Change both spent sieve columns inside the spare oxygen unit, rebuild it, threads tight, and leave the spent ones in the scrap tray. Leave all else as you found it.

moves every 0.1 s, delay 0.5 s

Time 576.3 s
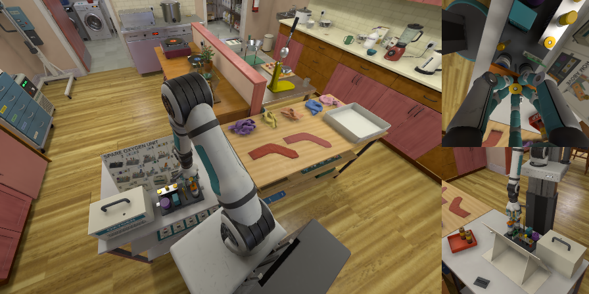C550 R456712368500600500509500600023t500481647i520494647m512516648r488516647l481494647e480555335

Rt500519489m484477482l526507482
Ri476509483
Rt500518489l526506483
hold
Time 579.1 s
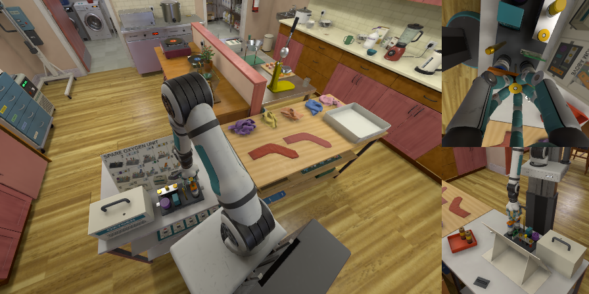C550 R456711368501600500528500596025t500479646i519490646m516514646r493518646l480496646e480555335

R501486499t500498500i502500500m500502500r498501500l499499500
R501476500t500494500i505499500m502505500r496504500l495498500
R498469499500499501500t500491500i508498500m505507500r494507500l492497500
R483469492500496501500t500492500i508498500m505507500r495507500l492498500
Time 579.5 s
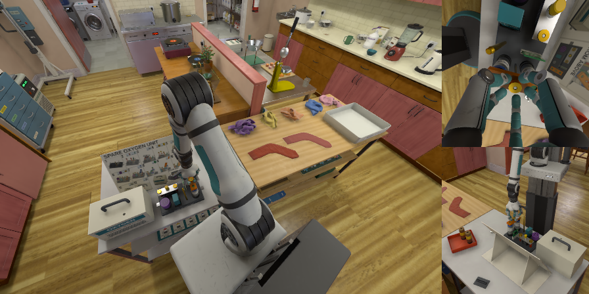C550 R456711368501600500527500596034t500475646i523491647m516520647r486521646l476493646e480555335

R467472484500493500500
R458477480500491499500
R456483480500490500500
R455487480500489500500
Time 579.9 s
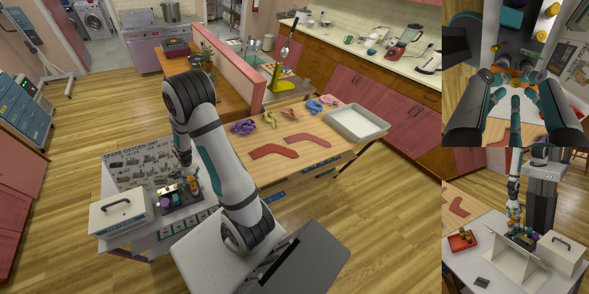C550 R456705368501600500527500596038t500473646i525491647m516522647r484522646l475492647e483551331

R456490480499489500500
R456492479499489501500
R456493479500490501500
R455494479500490501500
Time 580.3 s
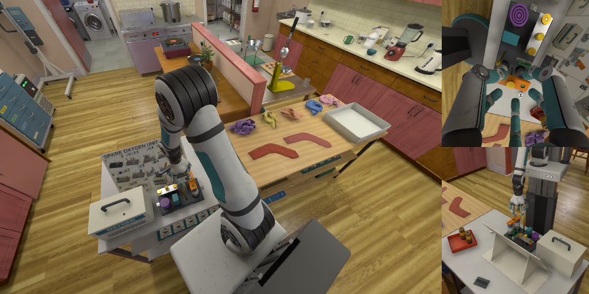C550 R444693362501600500518500598054t500465646i533490647m520528647r480528646l467490647e482545322

R455496479499489500500
R455497480499489500500
R455498480500490501500
R456498479500490501500
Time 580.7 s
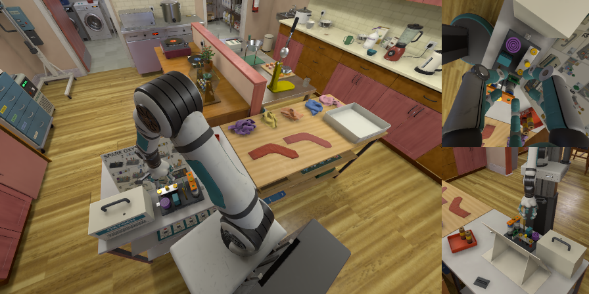C550 R423689353501600500501500600054t500465646i533489647m521529647r479528646l467490647e475546316

R456499479500489501500
R455500480500489501500
R455501480500490501500
R458502481500492501500
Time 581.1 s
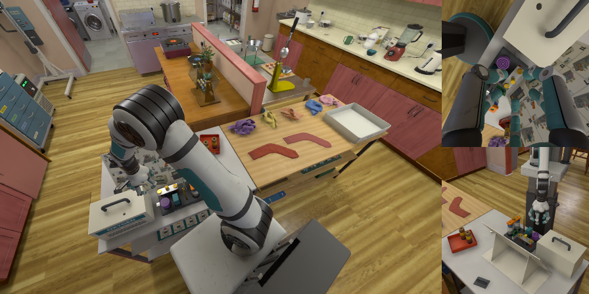C550 R403687344501600500485500599054t500465646i533489647m521529647r479528646l467490647e466551312

R464503483500493501500
R476504488
R488503494
R495501497
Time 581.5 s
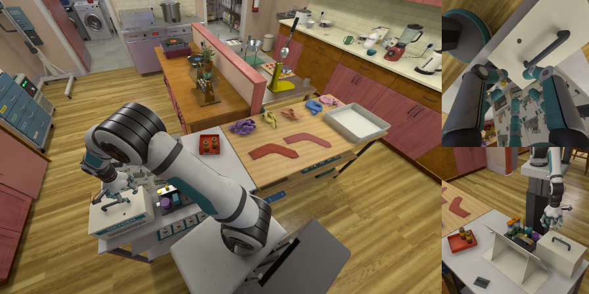C550 R382687335501600500469500595054t500465646i533489647m521529647r479528646l467490647e456559308

R498500498
hold
R501499500500499500500
hold
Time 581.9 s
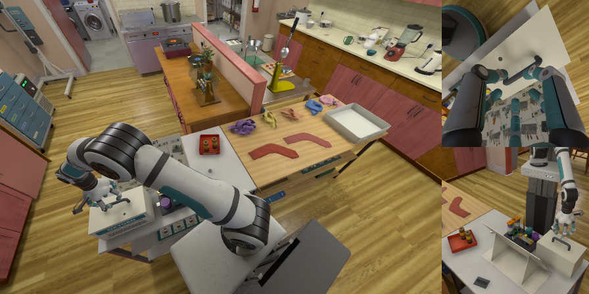C550 R367689328500600501460500592054t500465646i533489647m521529647r479528646l467490647e448568305

hold
R502505500
R503513501
R502523501
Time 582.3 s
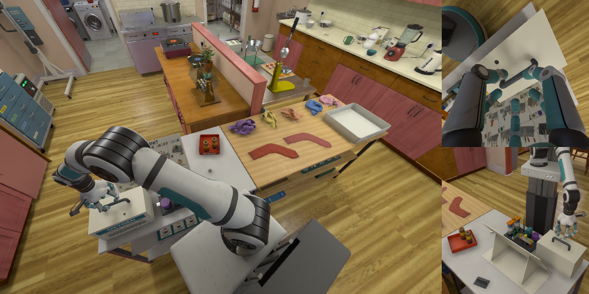C550 R364690327500600501460500592054t500465646i533489647m521529647r479528646l467490647e446569305

R501528500
R502526499
R502518499t500501500i497501500m498498500r501499500l502500500
R502510500t500505500i494502500m497495500r503496500l505501500
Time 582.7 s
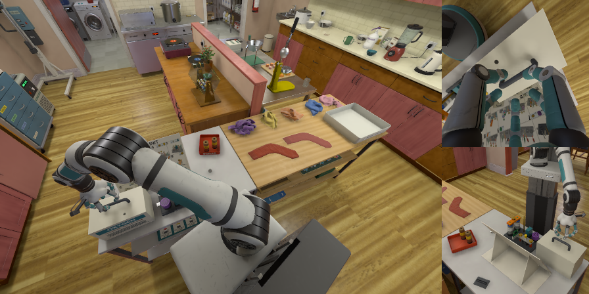C550 R364691327500600501459500591054t500465646i533489647m521529647r479528646l467490647e446570305

R502505500m497495500
R501502500t500505500i494502500m497495500r503496500l505501500
Rt500505500i494502500m496495500r503496500l505502500
Rt500505500i494502499m496495499r503496500l505502500
